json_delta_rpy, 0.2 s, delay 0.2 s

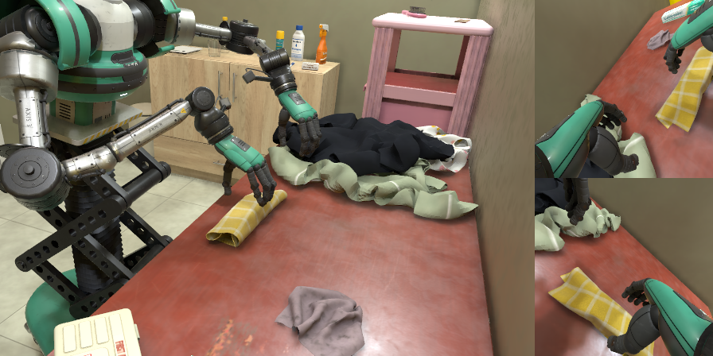R 483 -126 809, 0 0 -100, 100 1 0, 71, tips 15 4 124, 21 90 125, 4 90 125, -12 90 122, -27 90 109. L 535 85 854, 0 1 -100, -86 52 1, 60, tips 15 -9 124, 21 -84 125, 4 -85 125, -13 -85 122, -27 -87 109. Base. Camera 742 -926 1234, -24 88 -42, 96 28 5

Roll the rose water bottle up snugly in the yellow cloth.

{"right": {"position": {"x": 0.3, "y": -0.4, "z": 0.5}}}
